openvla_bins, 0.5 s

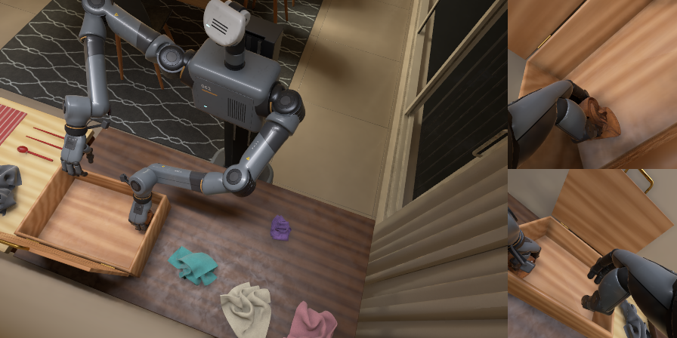R -590 -9 1113, -8 49 87, -29 82 -49, 34, tips 17 22 123, 26 72 124, 6 72 125, -15 72 121. L -441 190 1259, -2 30 95, 30 -91 29, 26, tips 16 -26 124, 25 -68 125, 6 -69 124, -14 -68 121. Base. Camera 2074, 8 -45 -89

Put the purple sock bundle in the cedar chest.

128 128 128 128 128 128 90 128 128 128 128 128 128 128 128 128 128 128 128 128 128 128 128 128 128 87 129 132 128 128 126 128 128 126 128 128 125 128 128 128 128
